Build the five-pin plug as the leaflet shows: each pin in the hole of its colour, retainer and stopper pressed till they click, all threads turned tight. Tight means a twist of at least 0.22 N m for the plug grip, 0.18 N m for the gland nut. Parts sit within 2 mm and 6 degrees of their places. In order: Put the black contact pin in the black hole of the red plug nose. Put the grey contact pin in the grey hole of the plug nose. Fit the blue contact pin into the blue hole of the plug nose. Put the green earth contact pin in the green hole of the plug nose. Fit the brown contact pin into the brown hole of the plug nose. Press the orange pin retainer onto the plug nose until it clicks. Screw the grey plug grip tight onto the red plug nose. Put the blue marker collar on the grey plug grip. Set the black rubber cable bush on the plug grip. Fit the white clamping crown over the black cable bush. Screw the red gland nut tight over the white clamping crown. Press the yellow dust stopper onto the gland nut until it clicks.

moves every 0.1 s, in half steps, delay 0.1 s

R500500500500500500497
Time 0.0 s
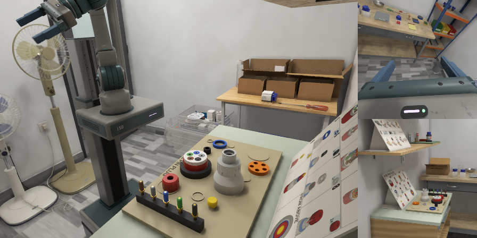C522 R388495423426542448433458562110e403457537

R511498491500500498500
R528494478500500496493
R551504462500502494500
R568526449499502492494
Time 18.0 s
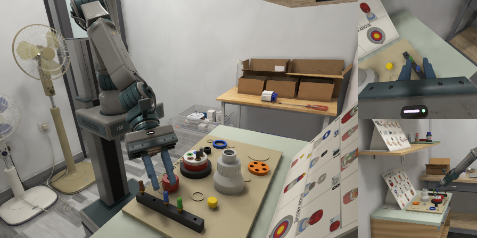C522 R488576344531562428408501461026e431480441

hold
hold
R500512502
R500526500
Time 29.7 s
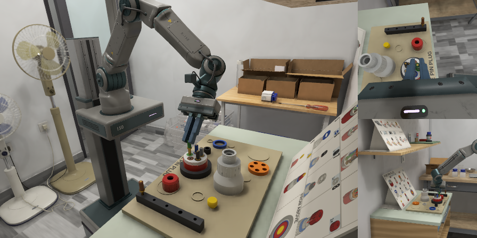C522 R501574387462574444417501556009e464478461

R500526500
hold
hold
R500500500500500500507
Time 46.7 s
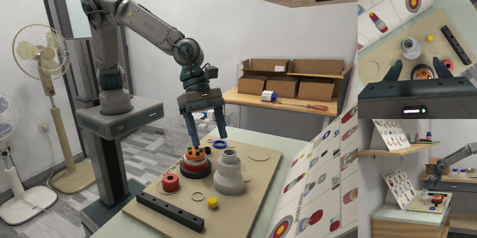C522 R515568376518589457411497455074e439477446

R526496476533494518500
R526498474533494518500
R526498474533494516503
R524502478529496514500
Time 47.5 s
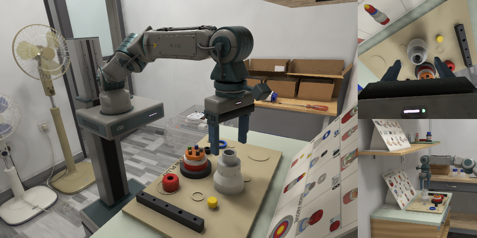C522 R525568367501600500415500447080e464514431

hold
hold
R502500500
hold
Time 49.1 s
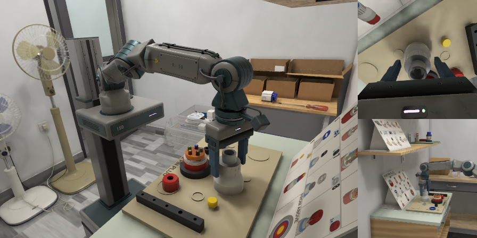C522 R525583367500600501415500447080e463519429

R500498500500500500464
hold
hold
hold
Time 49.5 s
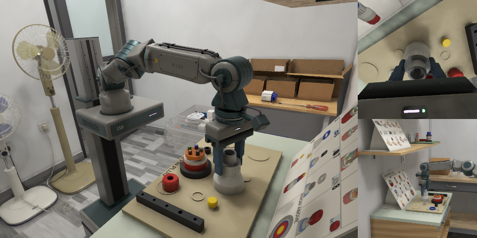C522 R525583367500600501415500447055e463519429

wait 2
R498478502
R496452504
R487428513500496500500
R476420522500492500500
R461424537500488500500e436416505
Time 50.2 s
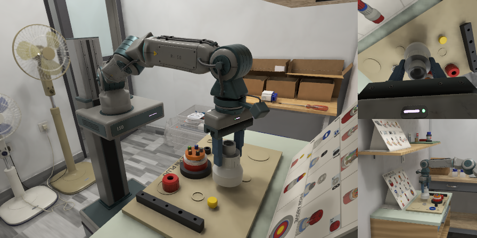C522 R524575368500600501416500446055e462514430

R448432550502484500500
R438448559502480500500
R436464561500480500500
R444496554500482500500
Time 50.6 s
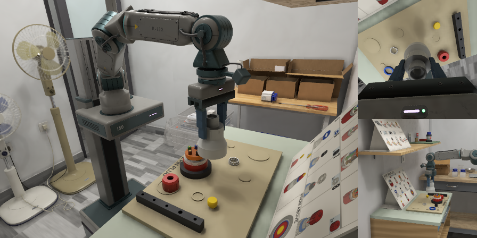C522 R514561377500600501422500437055e446496433

R457520541502486502500
R478524522502492502500
R494514506
hold
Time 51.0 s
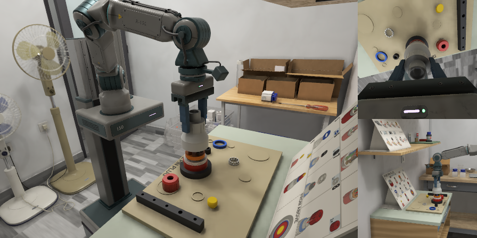C522 R506562386499600501429500430055e435487436

R500502500
hold
hold
R500506500
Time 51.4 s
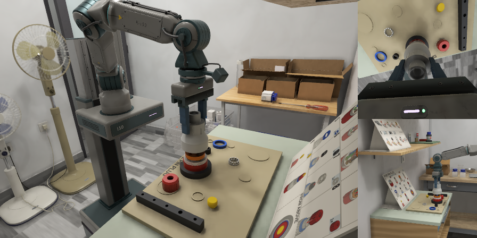C522 R506563386499600501429500430055e436487436

R500512498
R498520500
R500526500
R500530500
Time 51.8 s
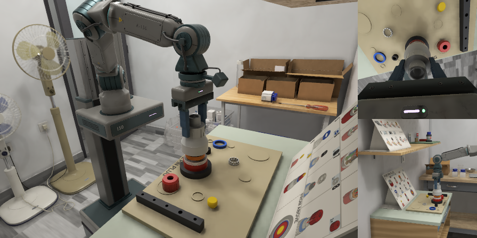C522 R506565386499600501429500430055e436487436

R500530500
R500522500
R500510500
hold
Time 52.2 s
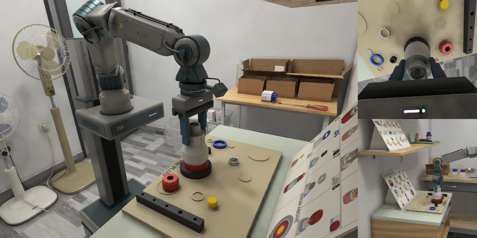C522 R505571386499600501429500430055e436489434

hold
R498502500500544498500
R498500500500590498500
R500500502500614500500
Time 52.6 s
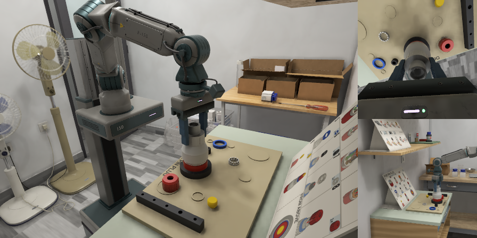C522 R505571386500600501422500437055e436489435

R502500500500616500500
R500500500500614500500
R500500500498614500500
R500500500498614500500
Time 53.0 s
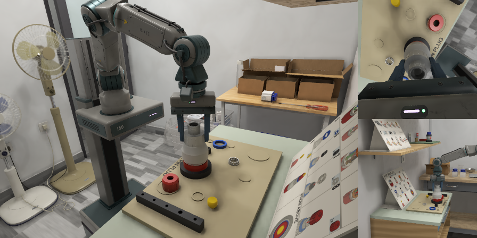C522 R505571386500600501403500523055e440485439

R500500498498616500500
R500500498500616500500
R500500498500614500500e519494515
R500500498498614500500
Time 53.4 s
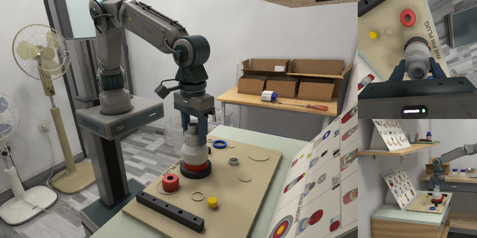C522 R506571386500600501442499581055e445483443

R498500498498614500500
R498500498498614500500
R498500498500614502500
R498500498500616502500
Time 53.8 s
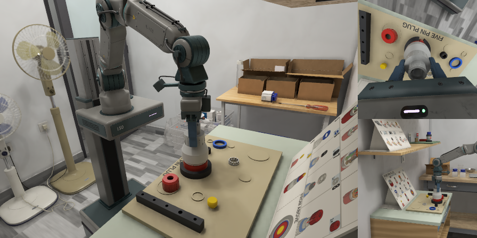C522 R506572386501600501528499596055e449481447

R498500500498616502500
R498500500498614500500
R498500500500614500500
R498500500500614502500
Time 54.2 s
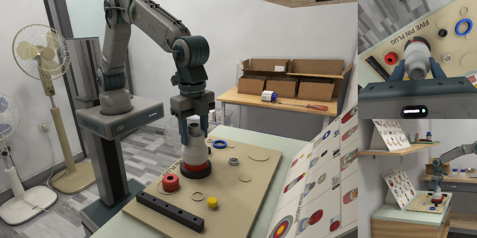C522 R505572386501600501589499545055e454480451

R498500500500616502500
R498500500500616500500
R498500500500614500500
R500500500500614500500
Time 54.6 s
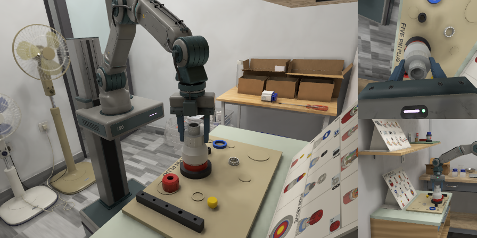C522 R505572386500600500594500466055e459480454

R500500502500614500500
R500500502500614500500
R500500502500614500500
R500500500500616500500e519506511
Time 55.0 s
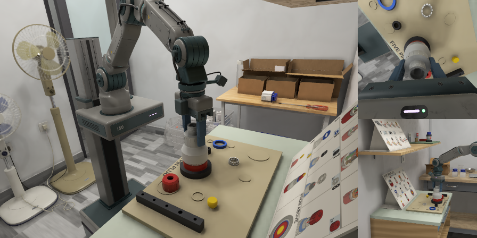C522 R505572386500600500540500408055e464481458

R500500500500616500500
R500500500500614498500
R500500500500614498500
R502500500500614498500
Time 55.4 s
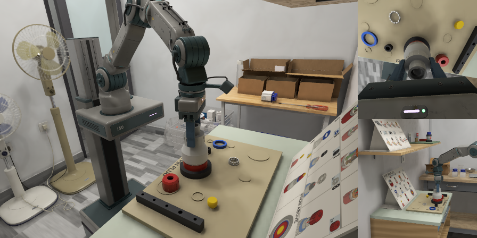C522 R505572386499600500461500408055e469482461

R502500500500608500500
R502500500498570500500
hold
R500500500500504498500
